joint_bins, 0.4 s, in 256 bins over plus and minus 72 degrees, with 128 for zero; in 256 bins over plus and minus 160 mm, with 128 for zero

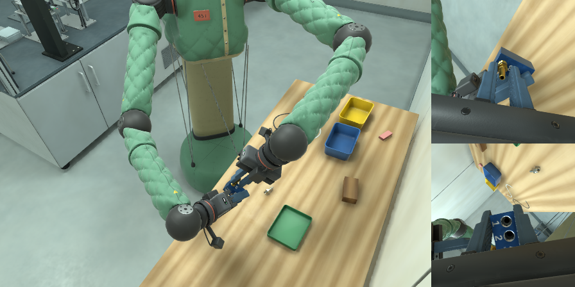R joints 60 17 -35 55 -72 106 34, 941 -99 176, -43 81 -40, -22 -52 -82, 30. L joints 89 17 -88 66 -60 76 20, 924 -100 231, -23 -53 -82, 34 74 -58, 17. Torso joints 691. Camera 1456 -234 967, -68 10 -73, 22 97 -7

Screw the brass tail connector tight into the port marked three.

128 128 128 128 128 128 128 1 134 128 117 128 137 123 210 40 129
